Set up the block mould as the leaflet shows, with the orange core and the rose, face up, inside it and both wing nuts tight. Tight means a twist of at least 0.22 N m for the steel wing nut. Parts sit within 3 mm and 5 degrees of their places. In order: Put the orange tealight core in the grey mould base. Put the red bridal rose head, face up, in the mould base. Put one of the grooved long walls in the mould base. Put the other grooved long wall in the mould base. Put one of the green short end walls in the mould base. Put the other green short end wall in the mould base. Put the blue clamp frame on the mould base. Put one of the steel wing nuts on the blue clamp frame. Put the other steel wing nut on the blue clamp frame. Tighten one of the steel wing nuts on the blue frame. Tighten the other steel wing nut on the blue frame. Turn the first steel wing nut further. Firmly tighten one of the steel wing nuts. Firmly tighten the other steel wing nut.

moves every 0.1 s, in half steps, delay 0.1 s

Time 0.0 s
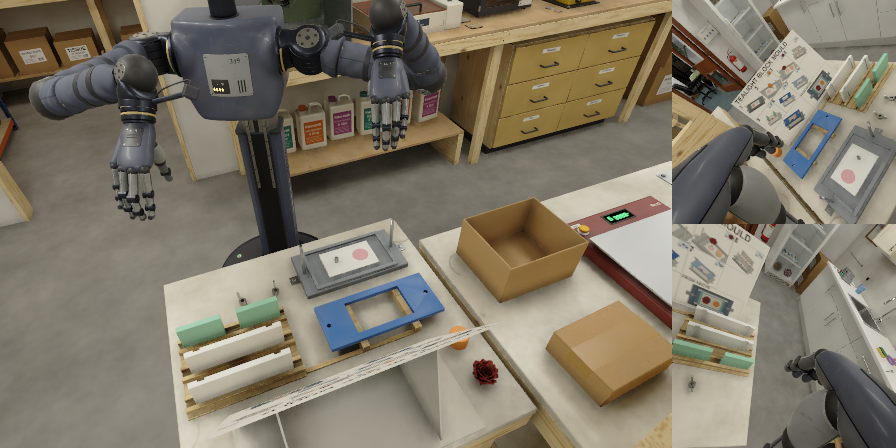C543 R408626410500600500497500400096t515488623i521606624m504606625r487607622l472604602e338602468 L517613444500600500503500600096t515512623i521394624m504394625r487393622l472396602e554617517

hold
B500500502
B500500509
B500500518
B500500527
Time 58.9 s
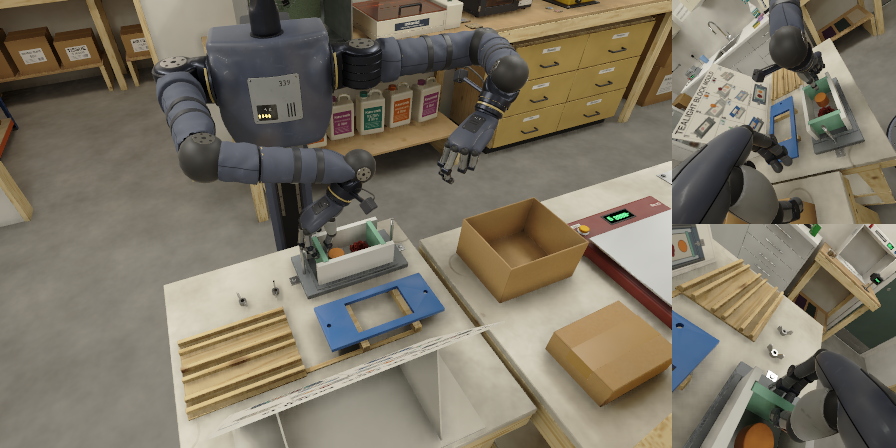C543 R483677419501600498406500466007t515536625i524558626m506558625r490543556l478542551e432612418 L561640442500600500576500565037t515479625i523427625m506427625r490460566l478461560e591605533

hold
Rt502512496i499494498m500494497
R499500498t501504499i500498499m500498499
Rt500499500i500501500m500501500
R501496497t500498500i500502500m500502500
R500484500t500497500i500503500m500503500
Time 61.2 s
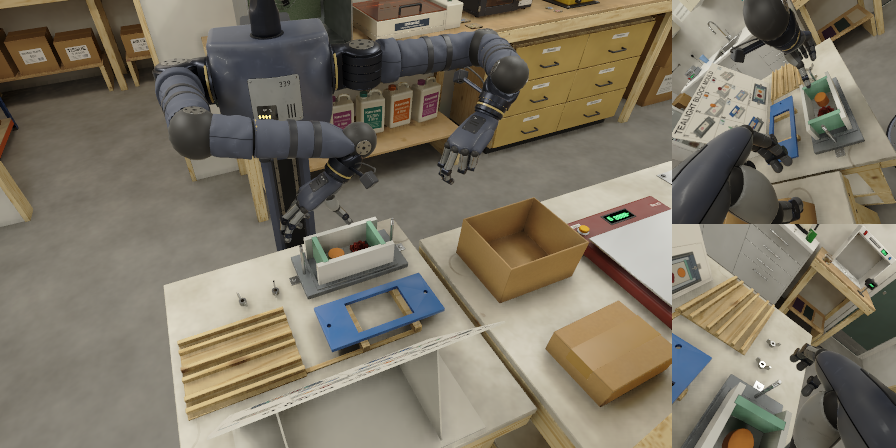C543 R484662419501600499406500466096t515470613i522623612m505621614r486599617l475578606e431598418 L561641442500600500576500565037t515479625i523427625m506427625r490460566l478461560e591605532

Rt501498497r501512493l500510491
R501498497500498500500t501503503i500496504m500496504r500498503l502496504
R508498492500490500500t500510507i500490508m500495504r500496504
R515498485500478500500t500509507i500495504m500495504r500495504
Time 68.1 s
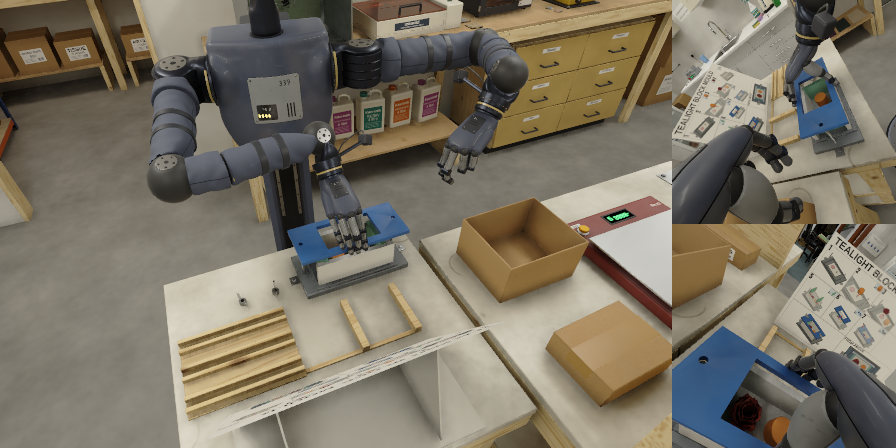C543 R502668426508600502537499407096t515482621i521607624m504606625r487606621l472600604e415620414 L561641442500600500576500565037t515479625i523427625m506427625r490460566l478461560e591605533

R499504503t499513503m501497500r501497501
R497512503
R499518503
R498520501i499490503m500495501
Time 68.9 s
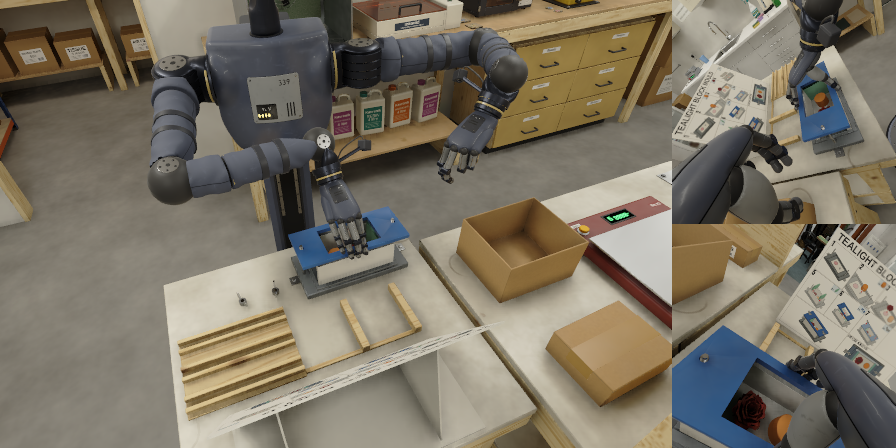C543 R502672426509600502537498407096t515483621i521609623m504607625r488607621l472600604e415622414 L560640442500600500576500565037t515479625i523427625m506427625r490460566l478461560e591605532

Rt500514503i500490503m500496500r500497501
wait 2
R497512499
R497504499
R500500500r500499500
R500496500
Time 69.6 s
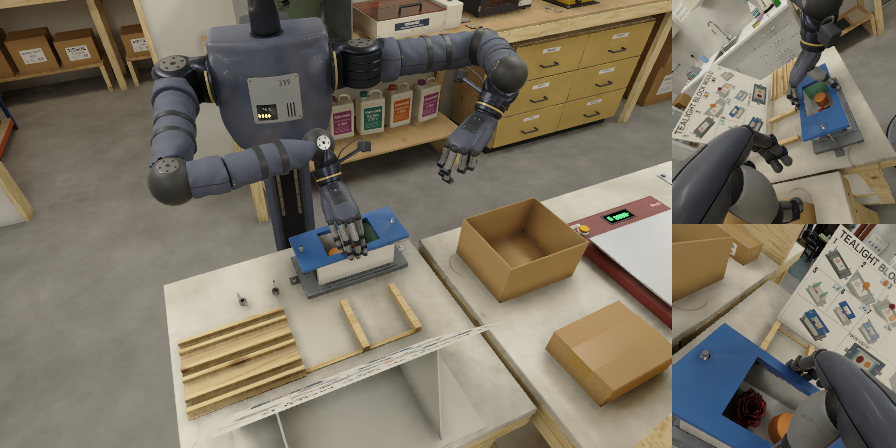C543 R502672426508600502537499407096t516484622i521609623m504608625r488607621l472600604e415622414 L561641442500600500576500565037t515479625i523427625m506427625r490460566l478461560e591605533

hold
hold
Rm500494501
R500498500 L500500500
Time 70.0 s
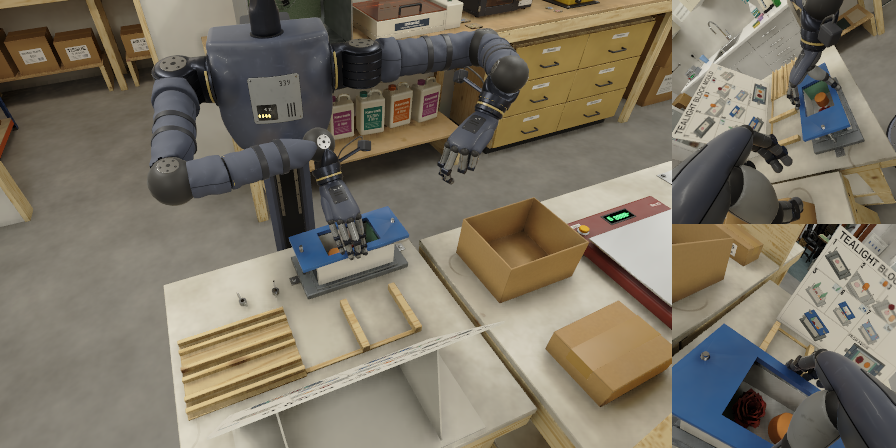C543 R502672426508600502537499407096t516485622i521609623m504608625r488608621l472600604e415622414 L561641442500600500576500565037t515479625i523427625m506427625r490460566l478461560e591605533

hold
R498498501
R498500501
R498500501
R499502503
hold
R499500503t498511502r500497501
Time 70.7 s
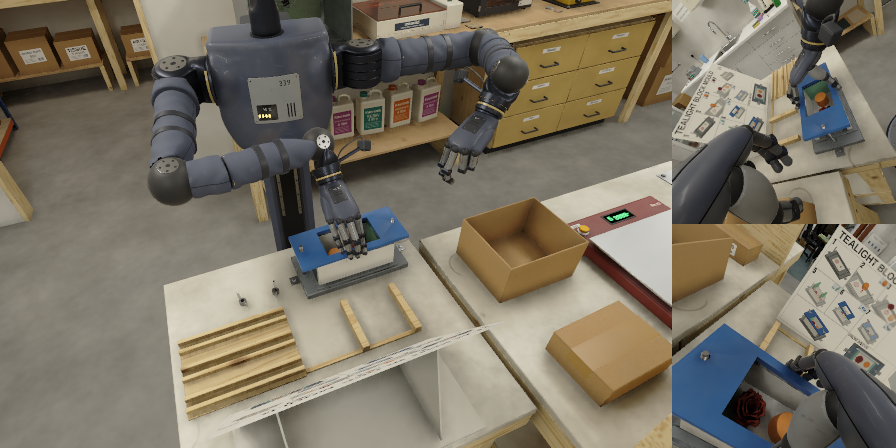C543 R502672426508600502537499407096t516485622i521609623m504608625r488608621l472600604e415622414 L561641442500600500576500565037t515479625i523427625m506427625r490460566l478461560e591605533

hold
hold
hold
R498502501
R498504501
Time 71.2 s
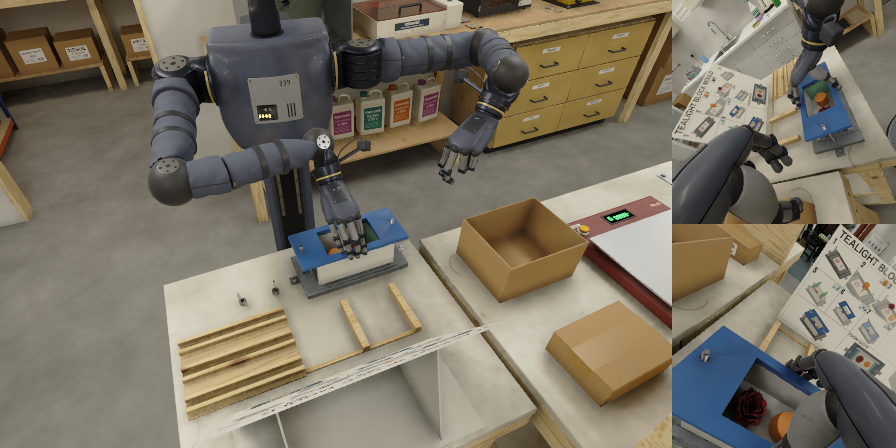C543 R502672427508600502537499407096t515485622i521609623m504608625r488608621l472600604e415622414 L561641442500600500576500565037t515479625i523427625m506427625r490460566l478461560e591605533

R498506501
R500504500
hold
hold
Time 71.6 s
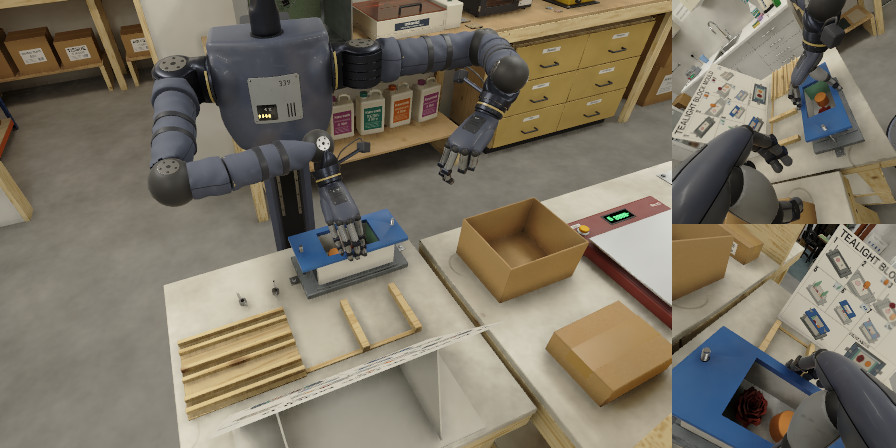C543 R501673426508600502537499407096t515485622i521609623m504608625r488608621l472600604e415623414 L561641442500600500576500565037t515479625i523427625m506427625r490460566l478461560e591605533

hold
Rt499505501i500495502m500497501r500498501
Rt500501500i500501500m500500501r500500501
Rt500499500i500502499m500501499r500501499l500502499
R500498500t500497499i500503498m500503498r500503498l500503498 L497500499
R500496500t500497499i500504498m500504497r500504497l500505497 L482502494
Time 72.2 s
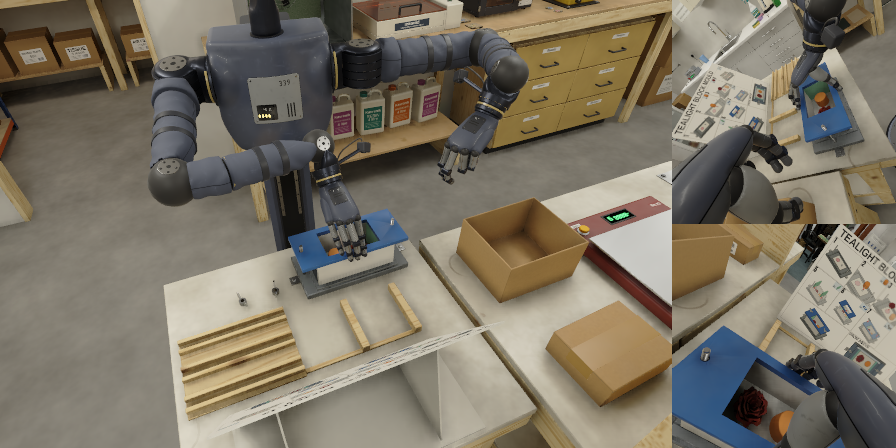C543 R501673426508600502537499407096t515483621i521610622m504609625r488609621l472601604e415623414 L561641442500600500576500565037t515479625i523427625m506427625r490460566l478461560e591605533

R498496501t500494497i500508495m500508495r500508495l500509494 L464504487
R498492501t499492495i500513491m500508494r500508495l500511493 L435510475
R497484499t499495496i500507495m500504497r500505497 L410514466
R491464493t500499498i500501498m500500499r500501500l500503498 L394516460
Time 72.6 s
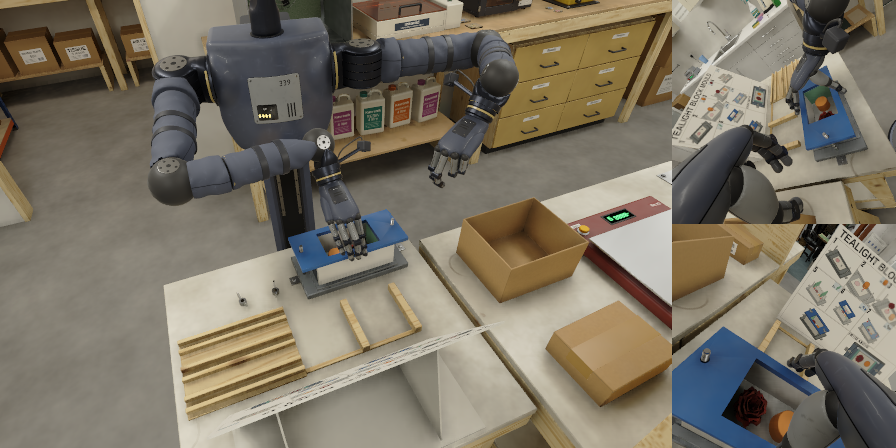C543 R501672427508600502537499407096t515477618i521616619m504617619r487617616l472610598e415622414 L553642439500600500576500565037t515479625i523427625m506427625r490460566l478461560e592605528

R477444488i500497501m500499501r500499501e479472491 L388518456
R455432476499500503500t500501501m500499501e456468488 L386520457
R432426463r500499500 L384520458
R416428455499500503500 L384520458e487502386
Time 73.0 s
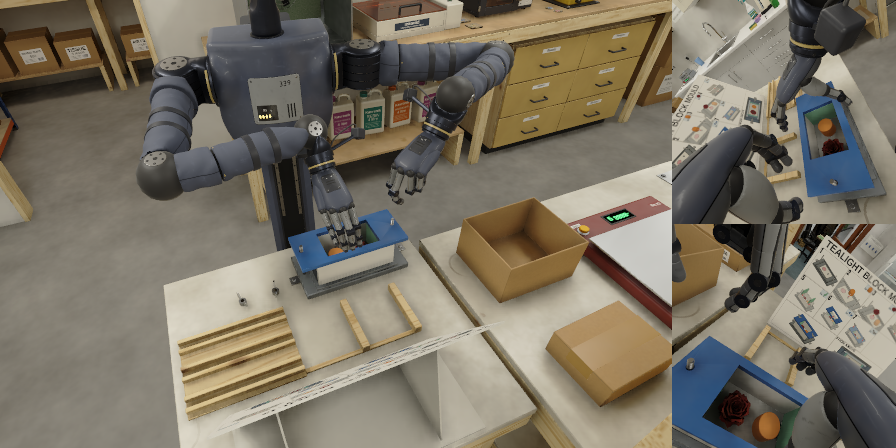C543 R496661424507600502537499407096t515476617i521617618m504617619r488618616l472614596e410617412 L529646430500600500576500565037t515479625i523427625m506427625r490460566l478461560e593606509

R405432451500500504500t500501500l500501499 L386522457e474502383
R403436450 L386524457e462504379
R403438450500500504500 L388526456
R402440448 L389526458
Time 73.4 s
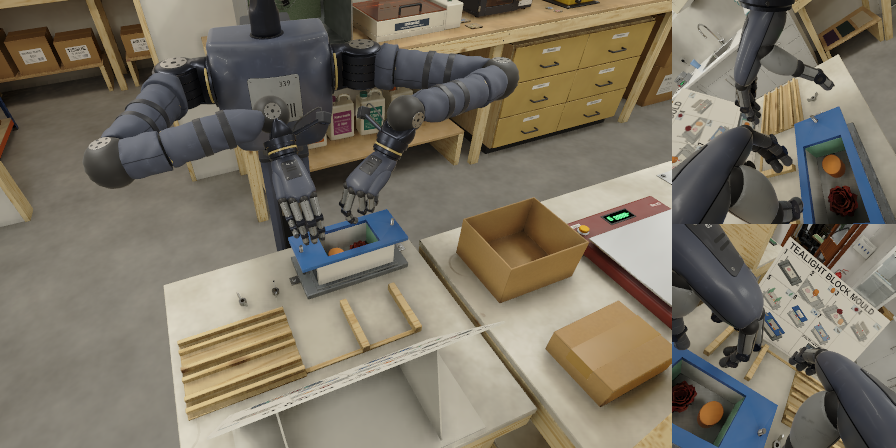C543 R477646414505600501537499407096t515477617i521617618m504617619r488617615l472613596e388608412 L504651421500600500576500565037t515479625i523427625m506427625r490460566l478461560e587607483

R401442446499500503500 L389528458
R399446447500500504500 L391532457
R399448447500500504500 L391534459e415514408
R402456448499500503500 L393538458
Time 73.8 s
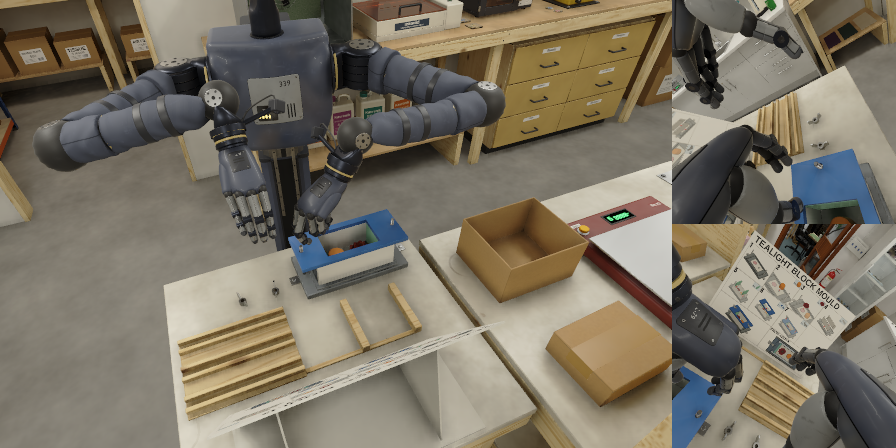C543 R455634402503600500537499407096t515477617i521617618m504617619r488617615l472613596e365602419 L480657412500600500576500565037t515479625i523427625m506427625r490460566l478461560e572611459

R410466451499500503500 L393540458
R432480463499500503500 L396548459
R458492477 L402554459
R480498489 L415562464e413534463
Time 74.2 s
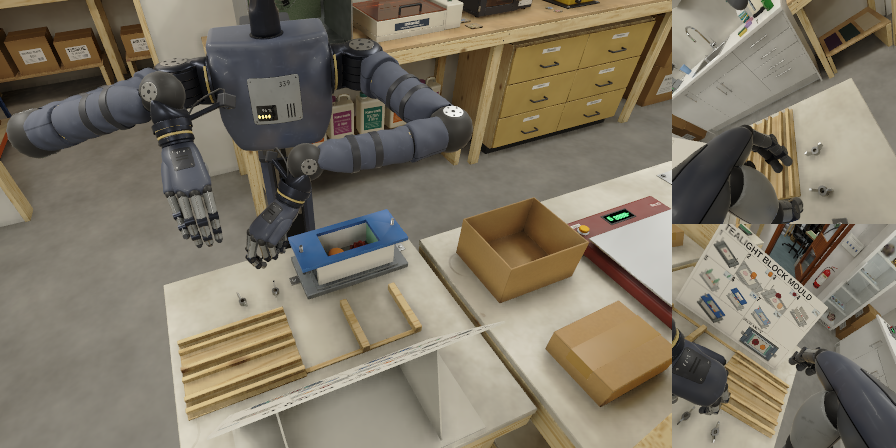C543 R435626392501600500537500407096t515478617i521617618m504617619r488617615l472613596e349601428 L456666403500600500576500565037t515479625i523427625m506427625r490460566l478461560e551616443

L431566471e426532475
L457556479
R503500501 L477542488
L493522494
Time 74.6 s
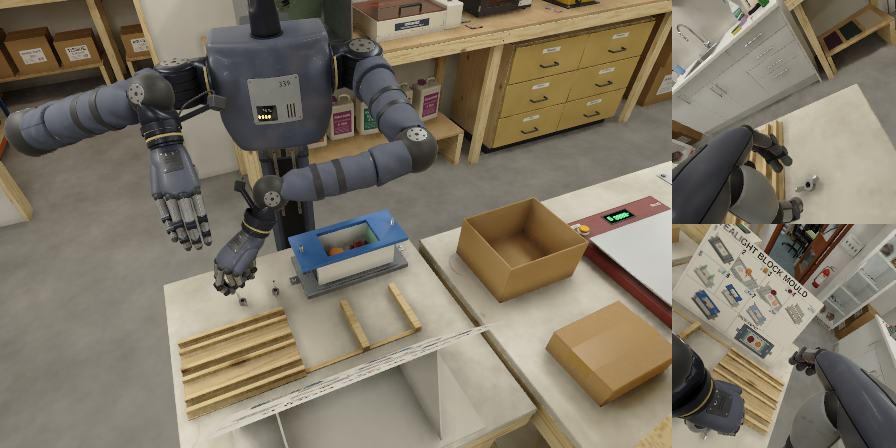C543 R433626391501600500537500407096t515478617i521617618m504617619r488617615l472613596e347602430 L440679397500600500576500565037t515479625i523427625m506427625r490460566l478461560e535623437

L502508499500500500500
hold
hold
hold
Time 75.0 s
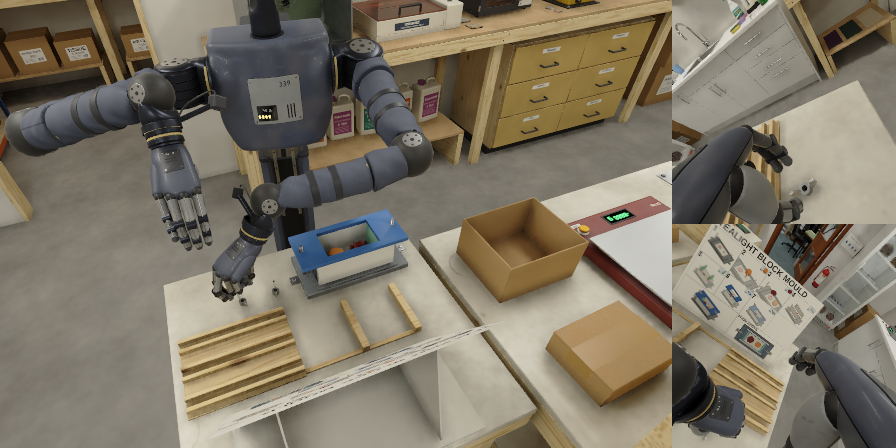C543 R433626391501600500537500407096t515478617i521617618m504617619r488617615l472613596e348602430 L439682397500600500576500565037t515479625i523427625m506427625r490460566l478461560e534625437

hold
L500516500t500494500i500505500m500505500
L500534500501500502500
L501540502t500495500i500505500m500505500
L501536502t500495500i500505500m500505500
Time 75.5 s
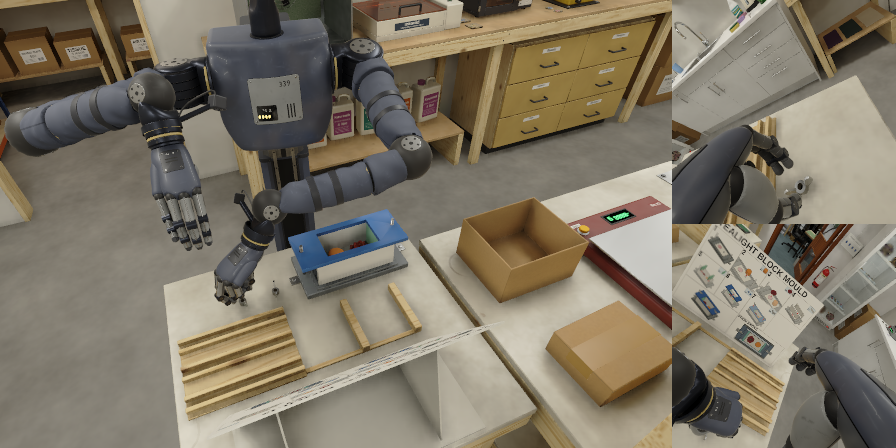C543 R433626391501600500537500407096t515478617i521617618m504617619r488617615l472613596e348602430 L439687397500600501576500565028t515474625i523432626m506432625r490460566l478461560e533627437

L502530499t500495500i500505500m500505500
L501524502t500495500i500505500m500505500
L501516502t500495500i500506500m500505500
L500508500t500495500i500506500m500505500
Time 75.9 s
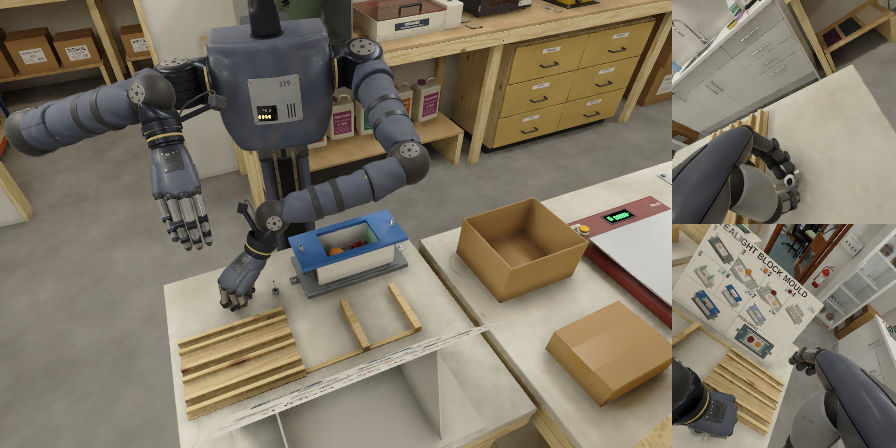C543 R433626391501600500537500407096t515478617i521617618m504617619r488617615l472613596e348602430 L439693397500600500576500565016t515469625i523438626m506438626r490460566l478461560e533631438

L500504500t500495500i500506500m500505500
Lt500496500i500502500m500505500
Lt500496499i500502499m500501499
Lt500492497i500504498m500502498r500500499l501500499
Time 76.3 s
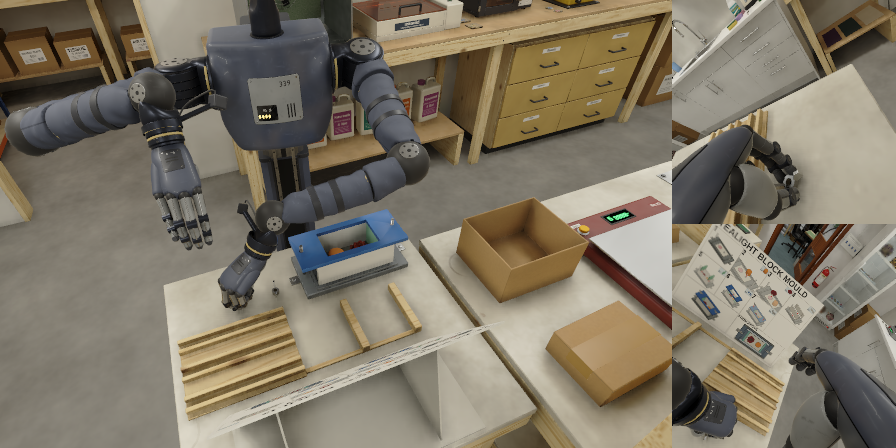C543 R433626391501600500537500407096t515478617i521617618m504617619r488617615l472613596e348602430 L439693397500600500576500565011t515468625i524442626m506442626r490460566l478461560e533632438

L501504502t501487496i499506498m500504497r500500497l501500497
L503494501500498500500t501485496i499506498m500505498
L508476503500494500500t502487496m500505498r500500497l501500497
L524448511500486500500i498507498r500500497l500500498e526470500
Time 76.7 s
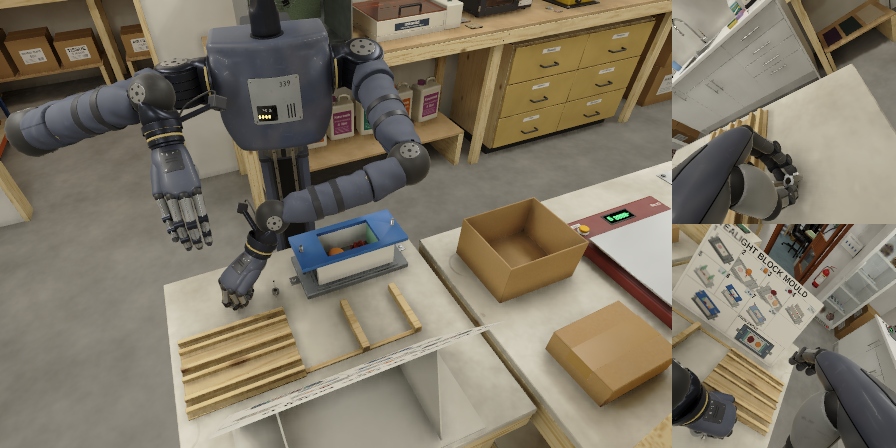C543 R433626391501600500537500407096t515478617i521617618m504617619r488617615l472613596e348602430 L439692397500600500575500566008t515465625i524442626m506442625r490460563l479461557e533631438

L542428523500476500500t502489496m500506497l500500498
L562416534500464500500r500500497l500500498
L576414542499454498500
L585418547499448498500m500505498r500499497l500499498
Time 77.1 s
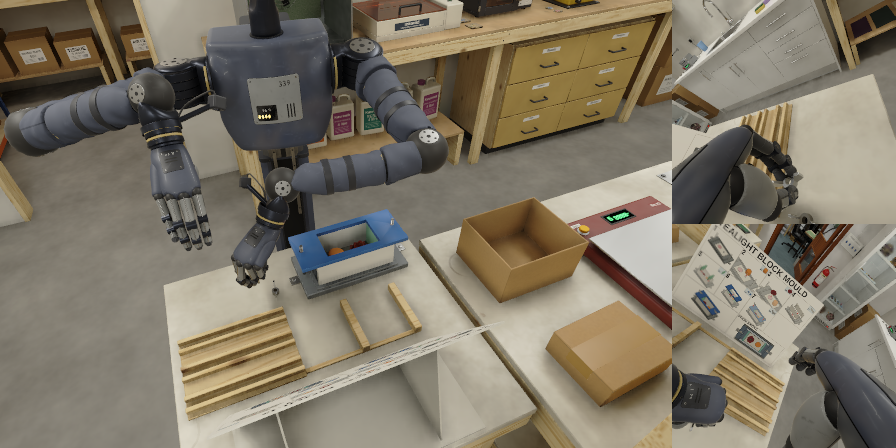C543 R433626391501600500537500407096t515478617i521617618m504617619r488617615l472613596e347601430 L450676403499600500559500581009t515466624i523442626m506442625r490460560l479461554e542625440

L587428548502446499500e558464523
L584448545502450499500e544470523
L573468539501456497500r499499499l500499498e539482520
L548488525501470497500
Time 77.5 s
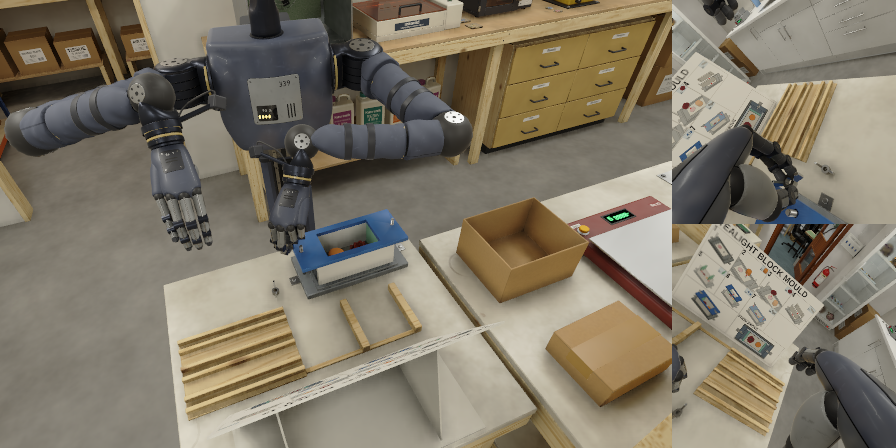C543 R433626391501600500537500407096t515478617i521617618m504617619r488617615l472613596e347602430 L468663412499600499525501597009t515466624i523442626m506442625r490459557l479460552e555618445

L525502513502484499500
Lr500499499
L503502501
L500500500501500497500
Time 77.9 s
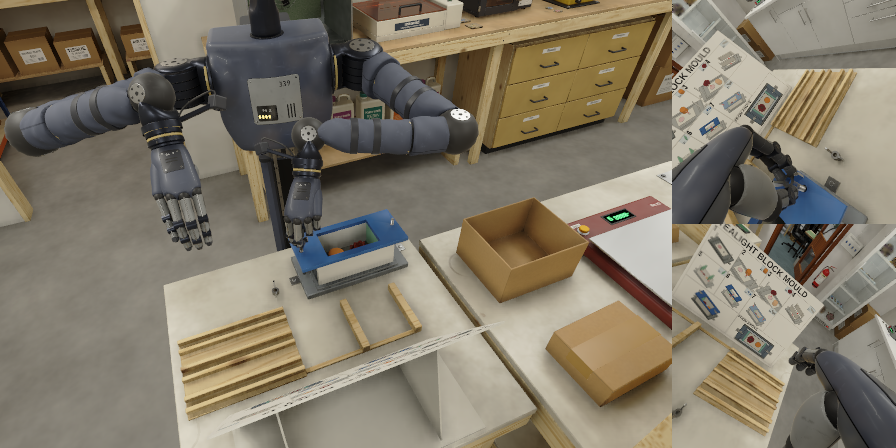C543 R433626391501600500537500407096t515478617i521617618m504617619r488617615l472613596e348602430 L473662415500600500514500599009t515466624i523442626m506442625r490458556l478459551e558618447

hold
hold
L503506503499500507500
L504512505497500512500
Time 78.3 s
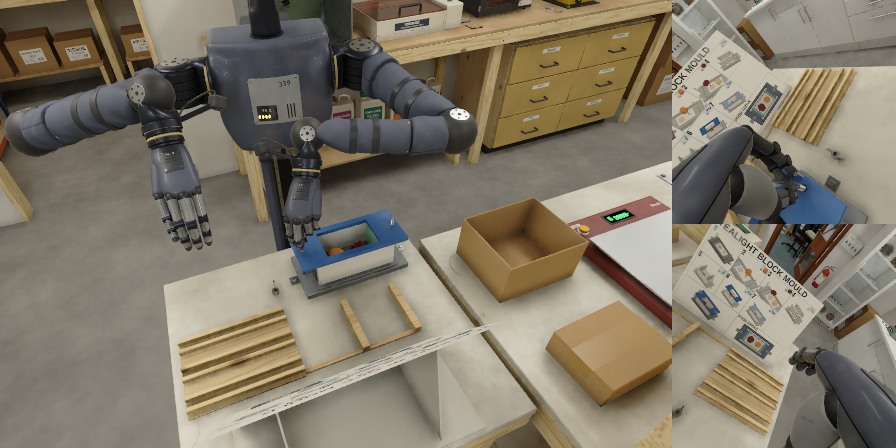C543 R433626391501600500537500407096t515478617i521617618m504617619r488617615l472613596e348601430 L473662415500600500514500599009t515466624i523442626m506442625r490458556l478459551e558618447

L504512505
L501510502499500503500t503488497i499507497l500499500
L498508501
L497510499
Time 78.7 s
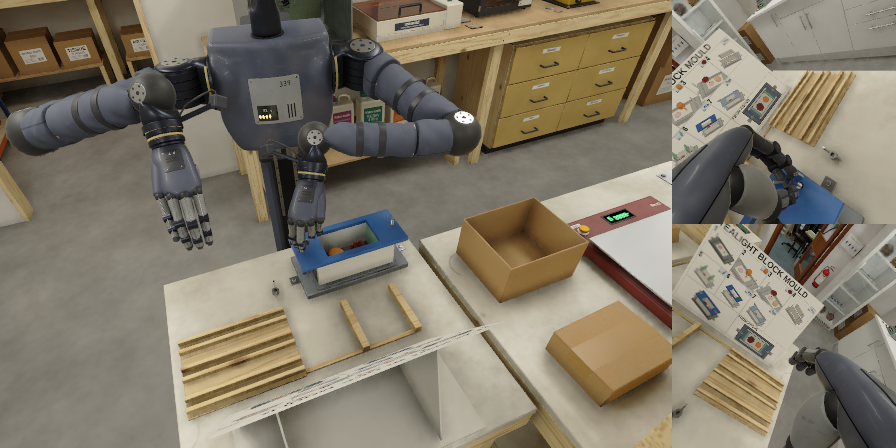C543 R433626391500600500537500407096t515478617i521617618m504617619r488617615l472613596e348601430 L474665415495600498514502599009t515466624i524443626m506442625r490458556l478458551e561621450

L500512500
L501512502
L501512502
L500510500
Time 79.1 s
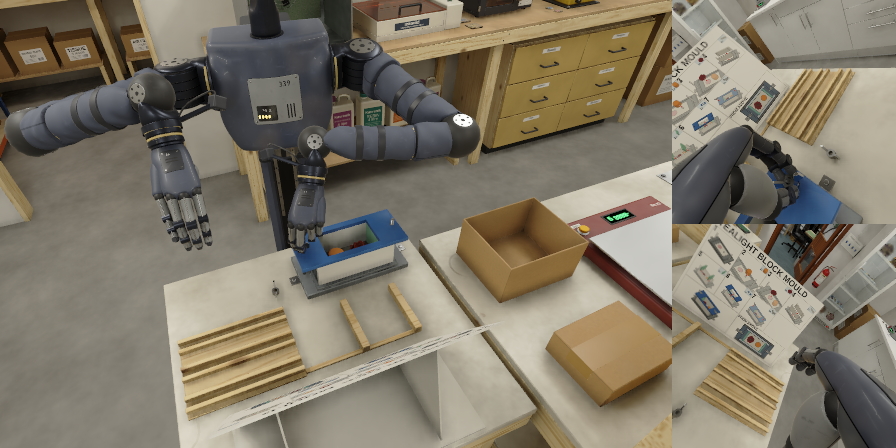C543 R433626391501600500537500407096t515478617i521617618m504617619r488617615l472613596e348602430 L474668415495600498514502599008t515466625i524443625m506442625r490458556l478458551e561622450

L500508500
L500504500
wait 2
Lt501494498i499504499m500503499
L500500500t499500500i500501500m500501500
L500498500t500501500i500498500m500498500
L500496500t500503500i500497500m500497500
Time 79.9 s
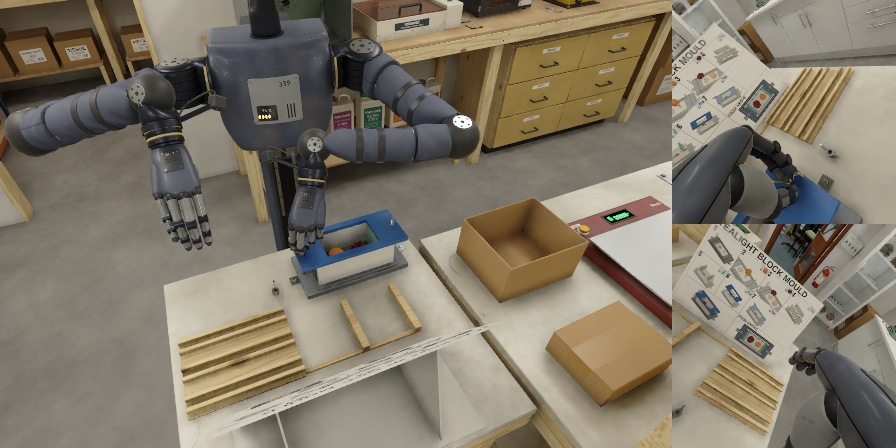C543 R433626391501600500537500407096t515478617i521617618m504617619r488617615l472613596e348602430 L474669415495600498514502599010t516466625i524442626m506442625r490458556l478458551e561623450

L498492501t500503500i500496500m500496500
L498484501498504501500t500507500i500492500m500492500r500501502l500501501
L494468496498514501500t500511500i500488500m500488500r500503503l501503503
L487458490500526500500r500502506l500501503e506464498
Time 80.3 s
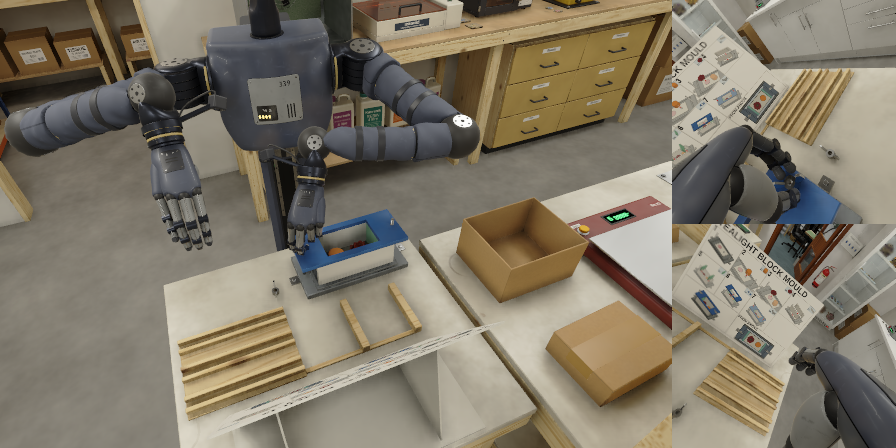C543 R433626391501600500537500407096t515478617i521617618m504617619r488617615l472613596e348602430 L473667415495600498515503599019t515470625i524437626m506437625r490458557l478458551e561623450

L480460484501542497500m500495500r500501504l500500505
L474466480500554496500r500500503l501501505
L471478478501560497500r500500502l501500503
L469488478499564498500r500500502l500500502
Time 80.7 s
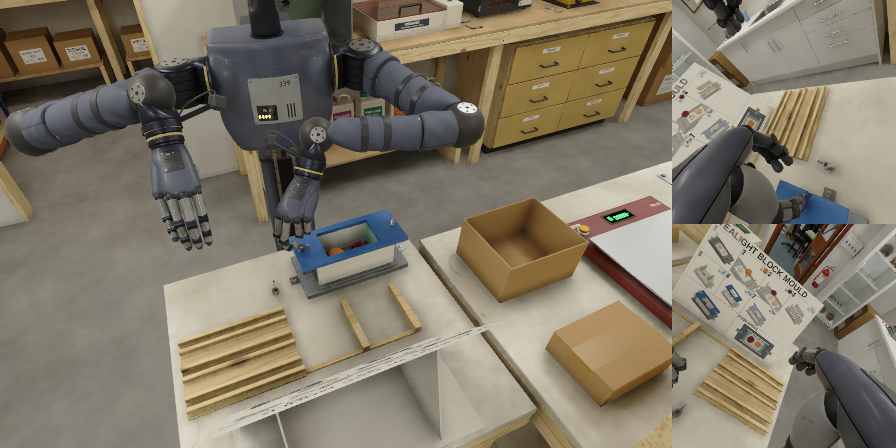C543 R433626391501600500537500407096t515478617i521617618m504617619r488617615l472613596e348601430 L469659412496600500544502590037t515479625i524427626m506427625r490460562l478460557e562615450

L469504478499566498500r500500502l500500502
L469518478499564498500r500500502
L469540478497562499500i499500500r500500502
L472562479497558499500
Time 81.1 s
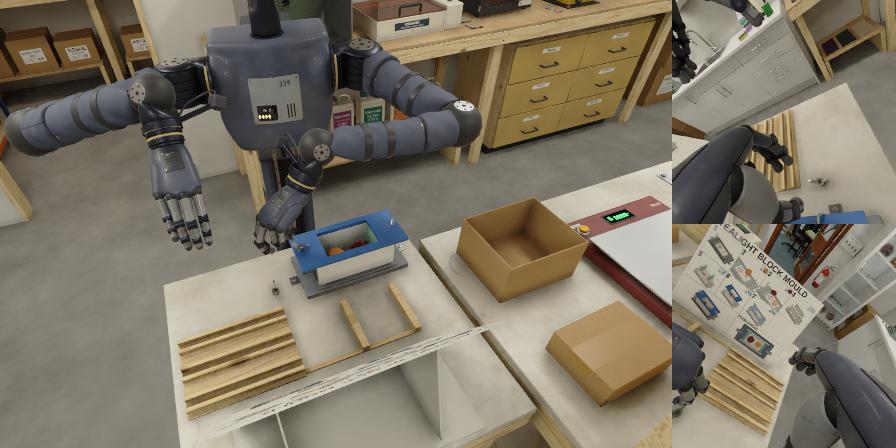C543 R433626391500600500537500407096t515478617i521617618m504617619r488617615l472613596e348601430 L462659408499600501581500559038t515480625i524427626m506427625r490460565l478460559e559614447

L478580483497546499500e468538485
L485588489497534499500
L491572495498520501500
L497548499500510500500
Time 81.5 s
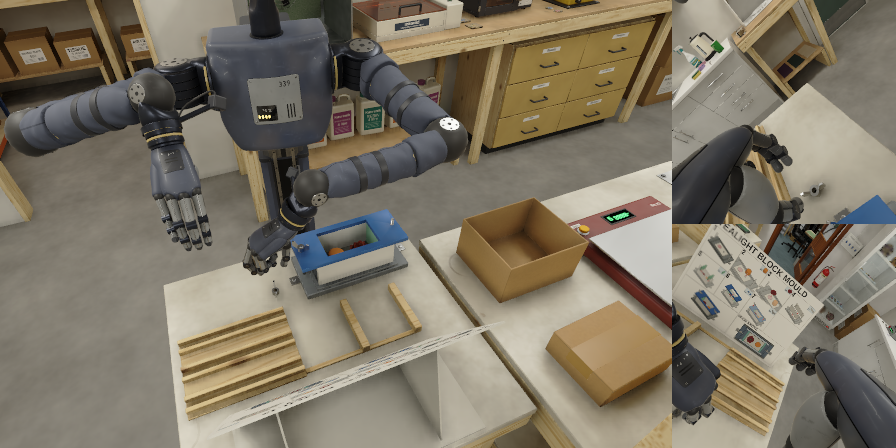C543 R433626391501600500537500407096t515478617i521617618m504617619r488617615l472613596e348601430 L457675404500600500596500527038t515480625i523427626m506427625r490460566l478460560e552623444

L500522500
L500508500
hold
hold
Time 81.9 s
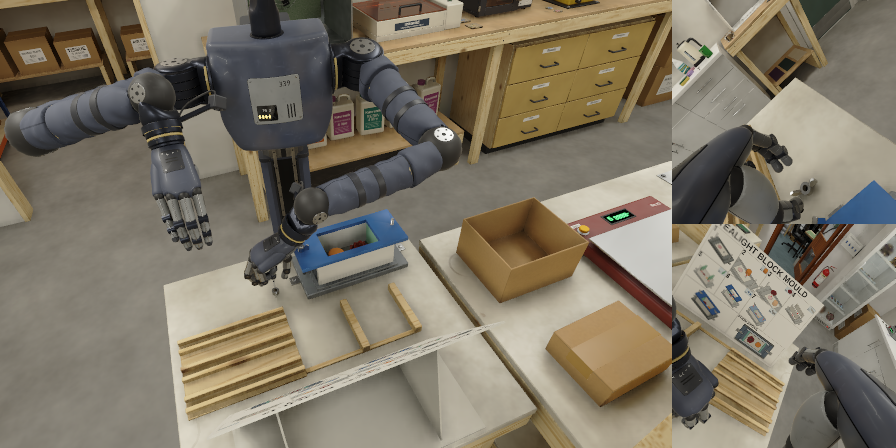C543 R433626391501600500537500407096t515478617i521617618m504617619r488617615l472613596e348601430 L457682404500600500597500523038t515480625i523427626m506427625r490460566l478460560e550627444

L501516502t500495500i500505500m500504500
L502532504498498501500t500494500i500506500m500505500
L502540504t500494500i500506500m500505500
L503538501t500495500i500506500m500505500
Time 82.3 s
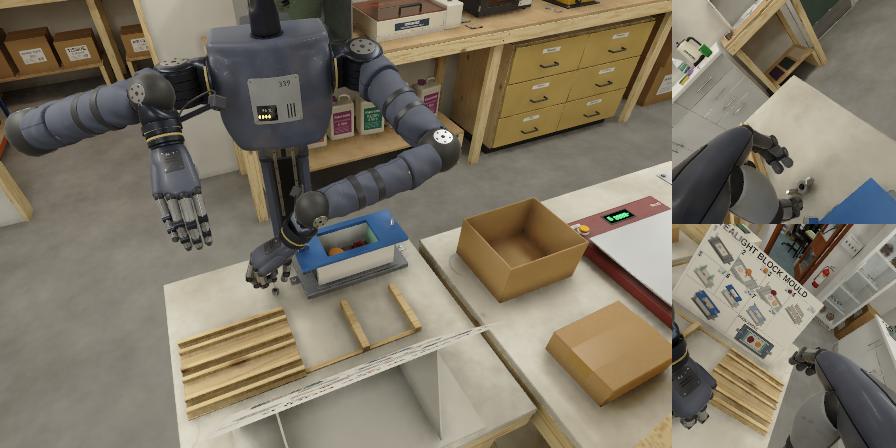C543 R433626391501600500537500407096t515478617i521617618m504617619r488617615l472613596e348601430 L457685404500600500597500524030t515476625i523431626m506431625r490460566l478460560e550629445

L500530500t500495500i500506500m500505500
L500522500t499495500i500506500m500505500
L500514500t499495500i500506500m500505500
L501510502t500495500i500506500m500505500
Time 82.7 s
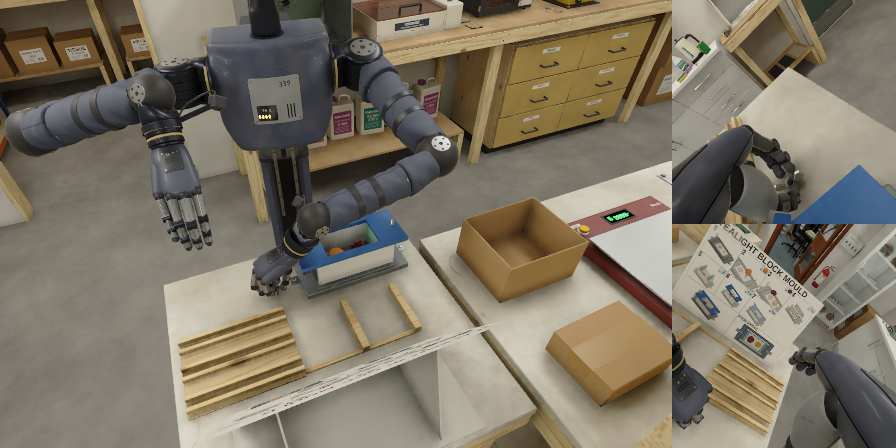C543 R433626391501600500537500407096t515478617i521617618m504617619r488617615l472613596e348601430 L457692404500600500597500524018t515470625i523438626m506437625r490460566l478460560e550632446

Lt500494500i500506500m500505500
Lt500499499i500501499m500505500
Lt501495498i500504498m500501499
L500506500t501491497i499505498m500503498r500499499l501500499
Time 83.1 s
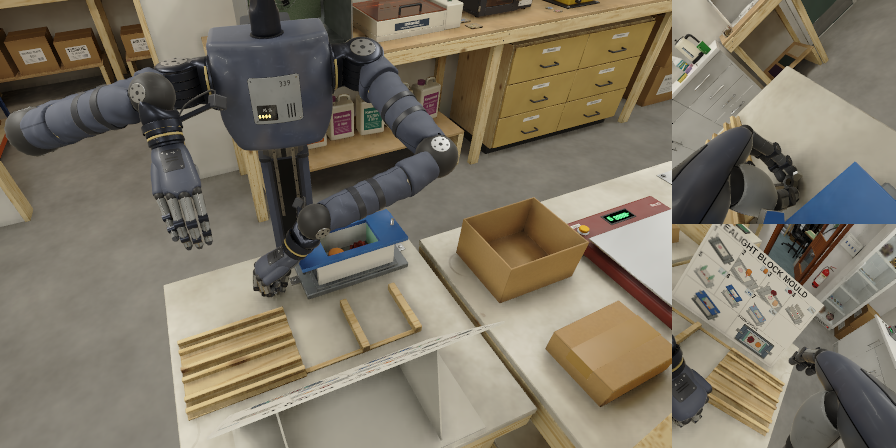C543 R433626391501600500537500407096t515478617i521617618m504617619r488617615l472613596e348601430 L457693404500600499597500524011t514467625i524442626m507441626r490460566l478460560e550633446

L500502500t502486496i499507498m499504497r500500497l501500497
L502492499
L504476498500502500500t502486496r500500497
L508446494500504500500t502488497i498507498m500505498r500500497l500500498e511468495
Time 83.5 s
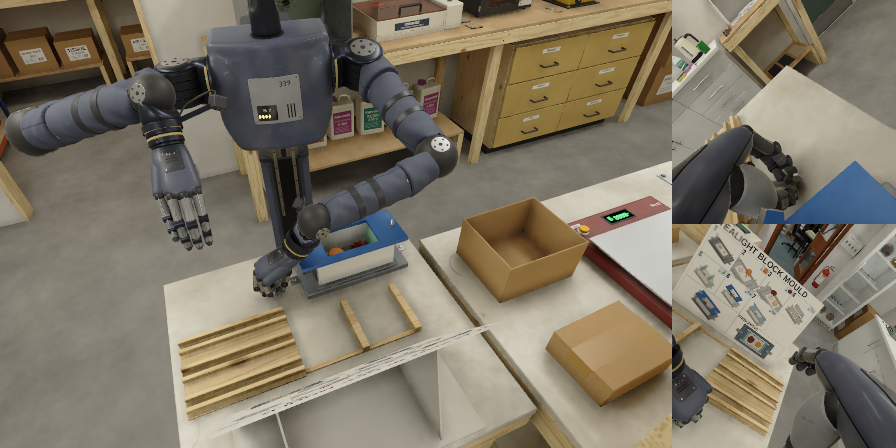C543 R433626391501600500537500407096t515478617i521617618m504617619r488617615l472613596e348602430 L457693404500600500597500524008t514466624i524443626m506442625r490460563l479460557e550633446

L518420492500506500500t502492498i498505498m500503499l500500498e518456497
L532402493500510500500t502492498i498506498m500504499r500500497l501499498e527448502
L546396500500518500500l501499498
L563402510500526500500t502490497i499507498r500499497l500499498
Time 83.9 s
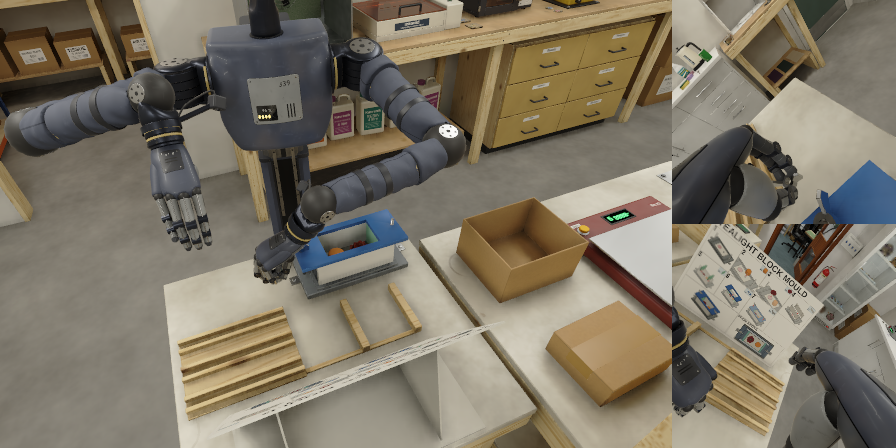C543 R433626391501600500537500407096t515478617i521617618m504617619r488617615l472613596e348601430 L461677403500600499598500519009t514465624i524443626m506441625r490460560l479460555e553624446

L577414524502534499500t502489497m500505498l500500498
L589430536502542499500t502488496i498508497l500500498
L597446544502548499500r500499499l500499498
L602464552502550499500e549486544
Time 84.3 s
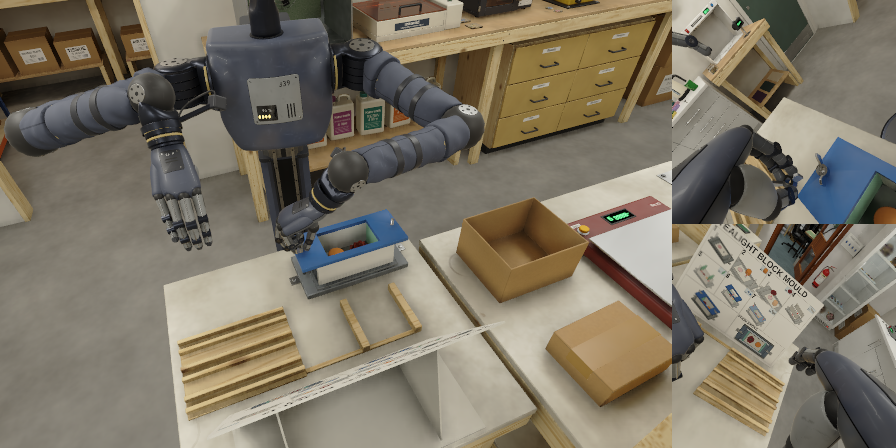C543 R433626391501600500537500407096t515478617i521617618m504617619r488617615l472613596e347601430 L477658407500600499600500495008t514465624i524443626m506442625r490459558l479459552e563617451

L605478558502552499500t503488497r499499499e549490549
L606492561502554499500e545494550
L605502564502554499500
L602514566502554499500r500498499
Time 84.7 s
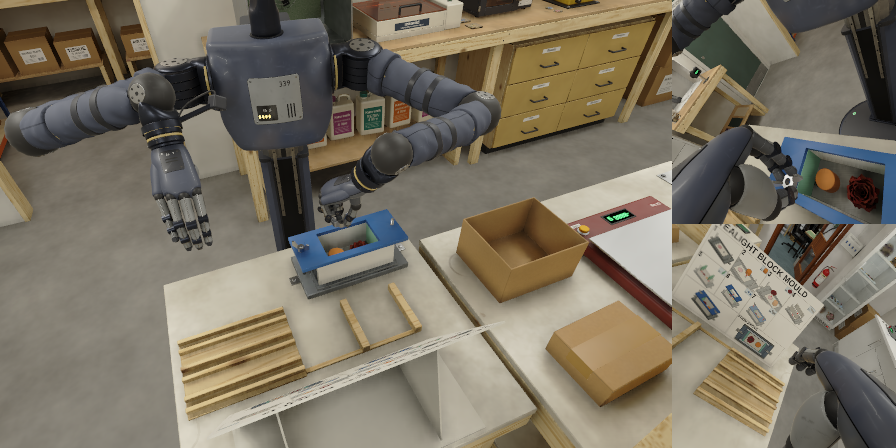C543 R433626391501600500537500407096t515478617i521617618m504617619r488617615l472613596e347601430 L500652419499600499591500457008t514466625i524444626m506442625r490458556l478458551e574615462

L597524565501552497500
L585534557501544497500
L569540545503536497500
L543536530504524498500
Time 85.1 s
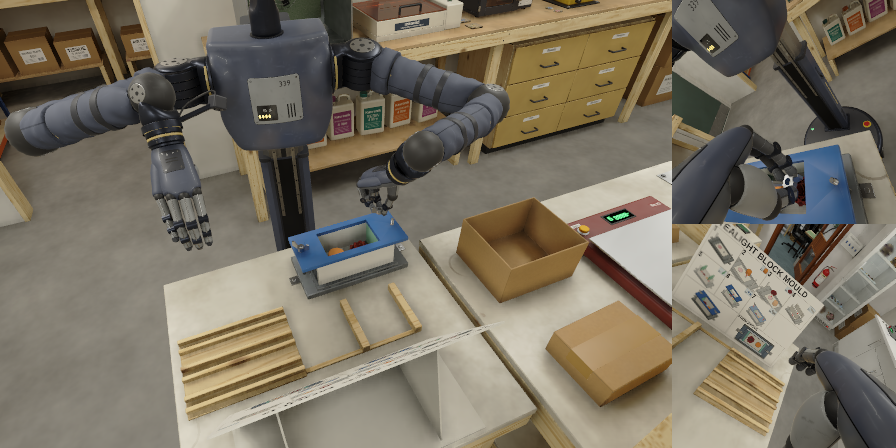C543 R433626391501600500537500407096t515478617i521617618m504617619r488617615l472613596e347601430 L520657432499600499569499428008t514465625i524444626m506442625r490457556l478458551e582617474

L520526516502512499500
L507516506t504490497i499506498
Lt504492497i499505498m500504498
hold
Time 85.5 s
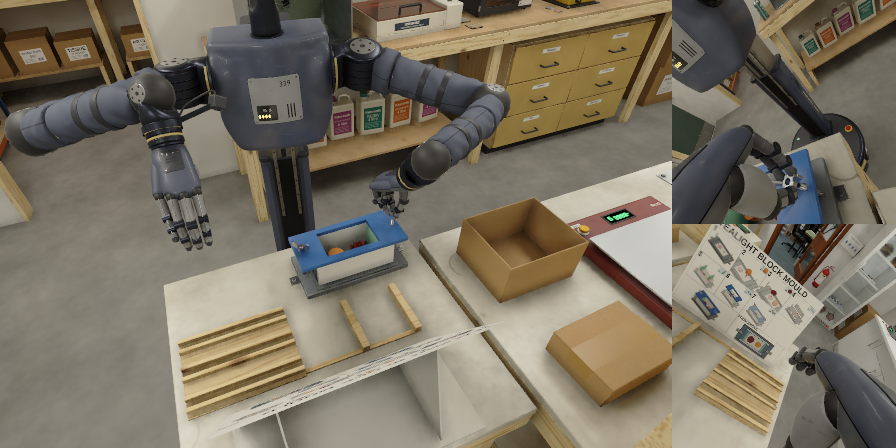C543 R433626391501600500537500407096t515478617i521617618m504617619r488617615l472613596e347601430 L526662436500600500560500420008t514466625i524443626m506442625r490457556l478458551e584619477

Lt502491497
Lm500503499
L502504499502502499500e498496494
L504508498504502498500e498496494
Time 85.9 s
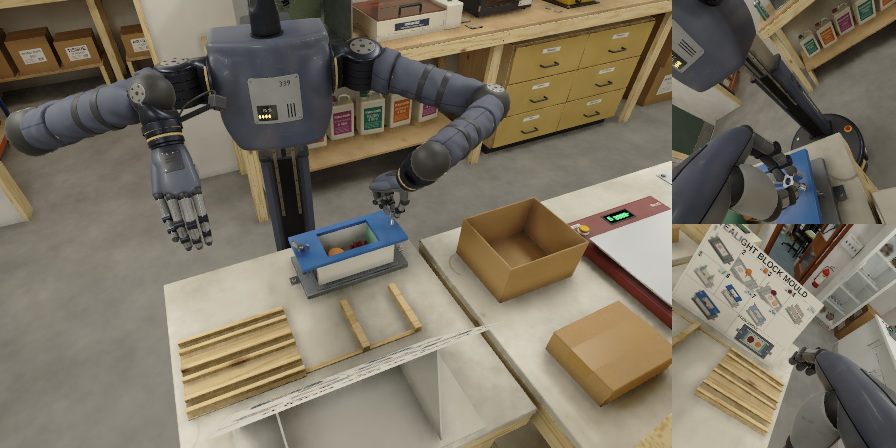C543 R433626391501600500537500407096t515478617i521617618m504617619r488617615l472613596e347601430 L526663437500600500560500420009t515466624i524443626m506442625r490457556l478458551e583619477

L502510499
L501510502
L501510502
L500508500
